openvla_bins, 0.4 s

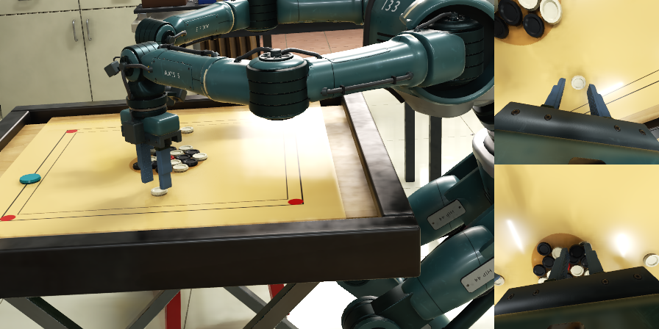R -194 -50 1639, -9 94 34, 2 -33 94, 30. L -159 25 1442, 7 94 34, 69 20 -70, 42. Base. Camera 527, -7 -94 -34

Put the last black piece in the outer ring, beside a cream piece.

107 136 122 128 128 128 68 129 130 127 127 127 127 98 128 128 128
